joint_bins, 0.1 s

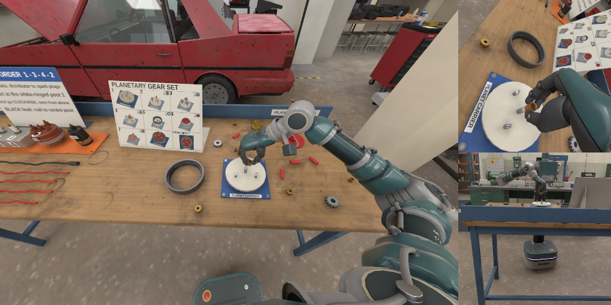R joints 46 59 -37 118 89 -76 -20, 453 -146 965, 0 0 -100, 39 92 0, 7, tips 15 34 124, 24 56 126, 6 56 125, -10 43 56, -22 42 51. Torso joints 671. Base. Head -9 48. Camera 130 -17 1390, 66 -11 -74, -16 -99 0

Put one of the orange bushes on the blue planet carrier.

132 122 126 117 123 128 126 0 128 128 128 128 128 128 128 128 128 128 128 128 128 128 128 128 128 128 128 128 128
